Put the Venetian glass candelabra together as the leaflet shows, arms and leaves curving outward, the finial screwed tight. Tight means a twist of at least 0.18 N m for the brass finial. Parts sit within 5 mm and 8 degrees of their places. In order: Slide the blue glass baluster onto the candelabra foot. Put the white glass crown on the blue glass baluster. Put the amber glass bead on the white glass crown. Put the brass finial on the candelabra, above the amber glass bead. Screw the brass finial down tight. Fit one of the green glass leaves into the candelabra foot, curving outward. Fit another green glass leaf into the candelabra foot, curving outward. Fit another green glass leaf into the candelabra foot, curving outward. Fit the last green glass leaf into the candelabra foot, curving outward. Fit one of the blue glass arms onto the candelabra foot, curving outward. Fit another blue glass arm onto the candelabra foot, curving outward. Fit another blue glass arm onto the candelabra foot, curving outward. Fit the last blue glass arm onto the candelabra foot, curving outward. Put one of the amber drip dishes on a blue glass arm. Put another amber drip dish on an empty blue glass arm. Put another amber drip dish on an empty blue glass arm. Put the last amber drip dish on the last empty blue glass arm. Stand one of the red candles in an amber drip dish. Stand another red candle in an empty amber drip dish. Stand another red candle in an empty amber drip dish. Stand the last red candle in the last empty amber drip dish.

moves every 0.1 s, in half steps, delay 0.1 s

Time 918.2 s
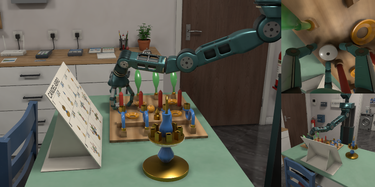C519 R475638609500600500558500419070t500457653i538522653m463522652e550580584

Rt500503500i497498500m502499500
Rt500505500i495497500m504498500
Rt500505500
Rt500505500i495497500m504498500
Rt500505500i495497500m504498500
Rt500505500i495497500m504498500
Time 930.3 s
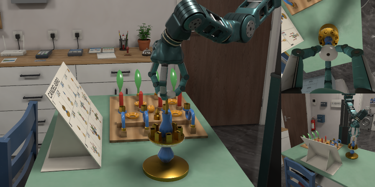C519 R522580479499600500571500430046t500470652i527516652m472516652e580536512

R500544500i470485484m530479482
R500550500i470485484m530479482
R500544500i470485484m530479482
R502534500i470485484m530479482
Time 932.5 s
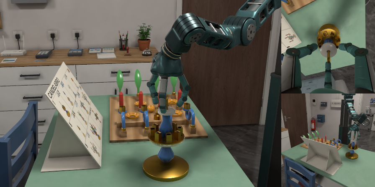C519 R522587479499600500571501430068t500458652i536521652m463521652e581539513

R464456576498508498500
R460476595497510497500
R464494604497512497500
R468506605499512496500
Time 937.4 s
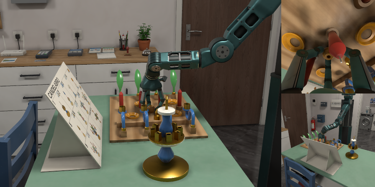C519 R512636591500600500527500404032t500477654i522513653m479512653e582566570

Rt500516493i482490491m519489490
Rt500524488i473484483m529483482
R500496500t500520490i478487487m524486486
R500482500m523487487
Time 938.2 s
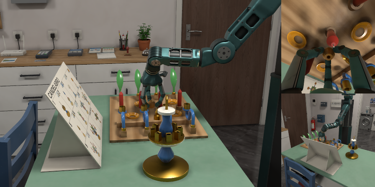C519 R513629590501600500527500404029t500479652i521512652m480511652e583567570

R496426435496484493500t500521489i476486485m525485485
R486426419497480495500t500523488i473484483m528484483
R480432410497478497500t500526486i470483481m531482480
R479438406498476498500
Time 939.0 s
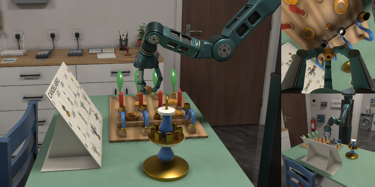C519 R508601554505600498555496417029t500478652i520512652m480511652e577560554

R491448397497476503500
R497450396498474502500
R499452396498476502500
R503452395498476502500
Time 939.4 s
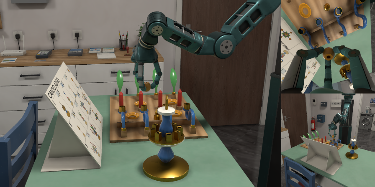C519 R507592535503600498567496426029t500478652i520512652m480511652e575557546

R507454396498476502500
R514456397498476502500
R518456396498478502500
R523458394499478504500
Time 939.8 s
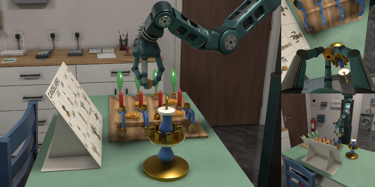C519 R508583514502600498579497439029t500478652i520512652m480511652e574550535

R528460395499478504500
R533462398498478502500
R537464399498480502500
R543476408500482502500
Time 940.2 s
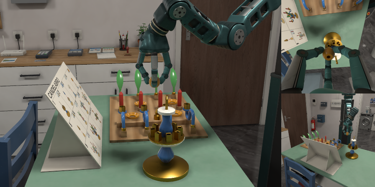C519 R514574493500600498587499452029t500478652i520512652m480511652e576544524

R542488421502486502500
R532500450502492500500
R521510475502498500500
R511510493
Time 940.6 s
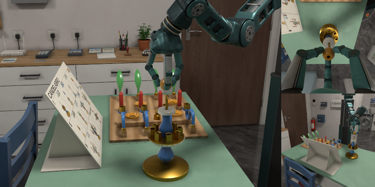C519 R521573479500600499591500459029t500478652i520512652m480511652e581540515

hold
hold
hold
hold
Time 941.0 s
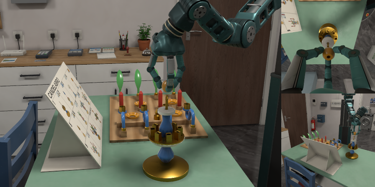C519 R522574478500600499591500459029t500478652i520512652m480511652e582541514

R498506500
R497512503
R497516503
R498516502
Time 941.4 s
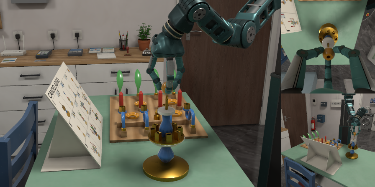C519 R522575478500600500591500459029t500478652i520512652m480511652e582541515

R500514500
R500514500
R500518500
R500524500
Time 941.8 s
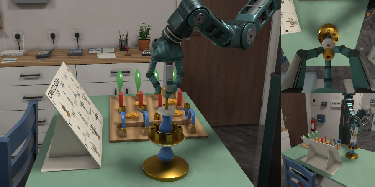C519 R522578478500600499591500459029t500478652i520512652m480511652e582543515

R500534500
R500542500
R500538500
R500524500
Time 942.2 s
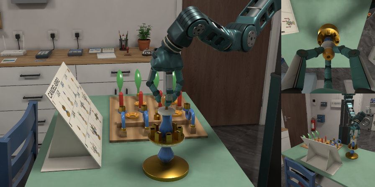C519 R522586478500600500591500459029t500478652i520512652m480511652e583545516

R500510502
R500504502t500519491i479487488m521487488
hold
hold
R500502500500498500500t500510496i489493495m511493495
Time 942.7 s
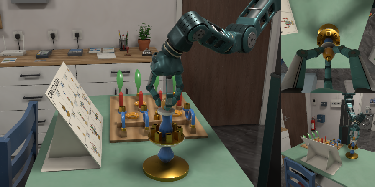C519 R522588478500600499591500459029t500479652i520512652m480511652e584546517

Rt500499500i499500500m501500500
Ri501500500m499500500
Rt500499500i501501500m499501500
R500502500t500499500i502501500m499501500
Rt500498500i502501500m498501500
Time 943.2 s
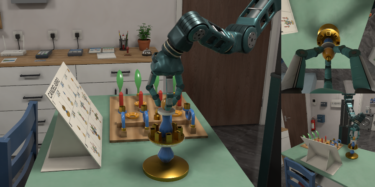C519 R522588478499600499591500459033t500476653i522513652m478513653e584546517

Rt500490500i507504500m493504500
R500494500
R500474500500502500500i504503501
R497450505
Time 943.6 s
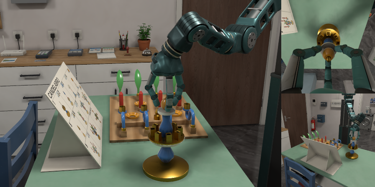C519 R522588478500600499591500459045t500469653i527516652m473515653e584546517

R489438525500502500500
R479442552500504498500
R471466580500508498500
R465492598500510498500
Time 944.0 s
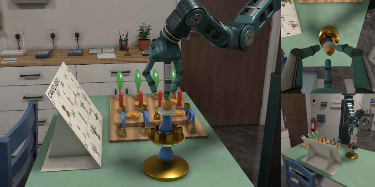C519 R520577483500600499591500458050t500466653i529517653m471517653e581544518

R466516606500510498500
R470526605502510498500
R477534606502510500500
R480538605502510500500
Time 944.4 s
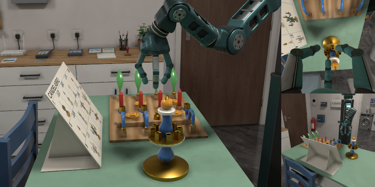C519 R513578504501600499587498451050t500466653i529517653m471517653e577550529

R486542603500510500500
R490542603502510500500
R496546603502510502500
R500548600502510502500
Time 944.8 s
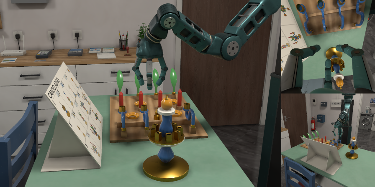C519 R510587526501600499584499445050t500466653i529517653m471517653e578558541

R506552599500512500500
R512552598500512500500
R516556597502510500500
R519558594502510502500
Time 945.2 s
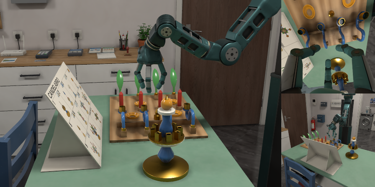C519 R511597546501600499579499439050t500466653i529517653m471517653e583565552

R524562589502510502500
R527568584500512500500
R526570568500510500500
R520566551500508500500
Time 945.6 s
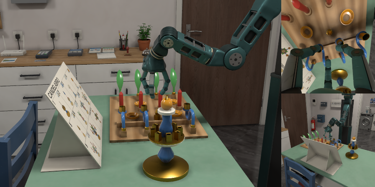C519 R516610565501600500574499433050t500466653i529517653m471517653e591572561

R513552530
R505534513
R503518503502500502500
hold
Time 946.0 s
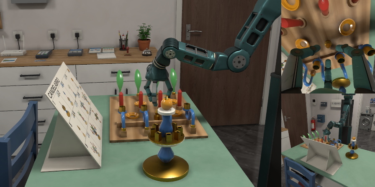C519 R519621572501600500572499430050t500466653i529517653m471517653e596575564

hold
hold
hold
R500520498t500503499i496498499m503498499
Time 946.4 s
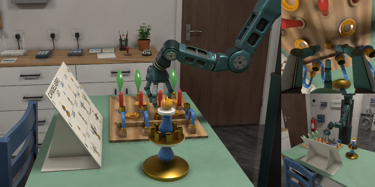C519 R519622572500600501572500430050t500466653i529517653m471517653e596575564

R500540498500502500500t500506498i492495497m508496498
R502550498t500502499i497498499m502499499
R500546498t500500501i501501500m499500500
R500546500t500498501m497502501
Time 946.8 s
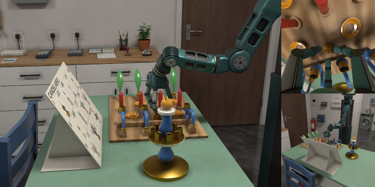C519 R519629572500600501571500430040t500470651i524514651m475514651e597575564

R500542500
R500534500
R500524500
R500512500
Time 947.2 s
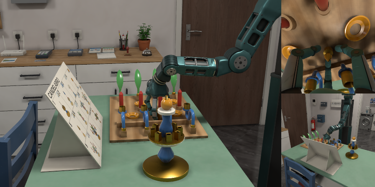C519 R519637572501600500571500430046t500468652i527515652m473516652e597575564

R500504500
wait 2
Rt500505500i496498500m504498500
hold
Rt500505500
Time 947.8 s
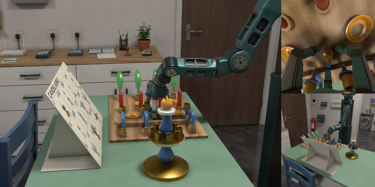C519 R519638572500600500571500430045t500469652i526515652m473515652e597575564

Rt500505500i496498500m504498500
Rt500505500i496498500m504498500
Rt500505500m504498500
Rt500505500i496498500m504498500
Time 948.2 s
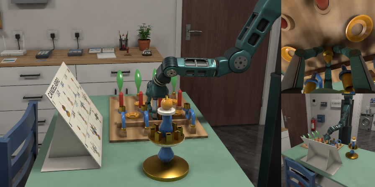C519 R519638572500600500571500430033t500476652i521512652m478513652e597575564

Rt500505500i496498500m504498500
Rt500500499i496498500m504498500
Rt500499500i500500501m504498500
Rt500501500i499499500m501500500
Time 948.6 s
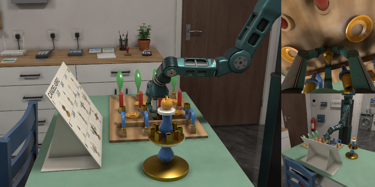C519 R519638572500600501571500430025t500480652i518511653m482510653e597575564

Rt500512496i487493494m512493494
Rt500520491i477487486m522487486
Ri477487486
R500492500
R500474500t500517491m522487486
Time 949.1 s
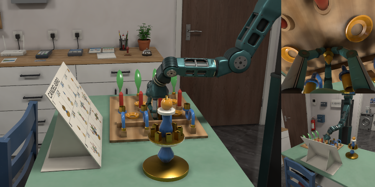C519 R519638572500600501571500430021t500483652i516509652m483510652e597575564

R500458502i478488486m523487486
R499446504502500500500t500518491i477487486m524487485
R498432500506498499500t500519490i475486484m525486484
R494410493508494498500t500522488i473485482m528484481
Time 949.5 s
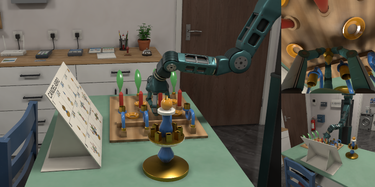C519 R519631572500600501571500430020t500483652i516509652m483510652e597575564

R491400477505490497500t500523486i471484479m530483478
R487400460503486497500i471484479
R483406444503482495500i471484479
R483414434501480496500t500523487i471484479
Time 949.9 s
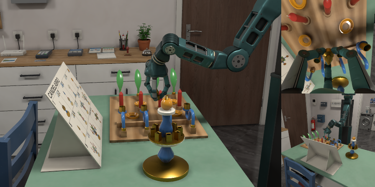C519 R517612568501600505575502434020t500483651i516509652m483510652e593573562

R483420424499476496500i471485479
R484426418499474496500i471485479
R487430413499472496500i471485480
R488436410500472498500i471485480
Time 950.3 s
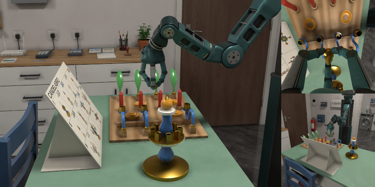C519 R514595553503600506585501448020t500483651i516509651m483510652e585567555

R492442408500472498500i471485480
R495444403498470498500i471485480
R498446400498468498500i471486480m531483478
R502450401498468498500i471486480m531483478
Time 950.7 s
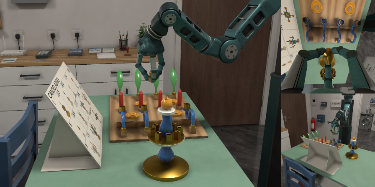C519 R512583534503600507594499466020t500483651i516509651m483510652e579560545

R506456400498468498500i470486480m531483478
R510458397498468500500i470486480m531483478
R514464397498468500500i470486480m531483478
R520468395498468500500i470486480m531483478
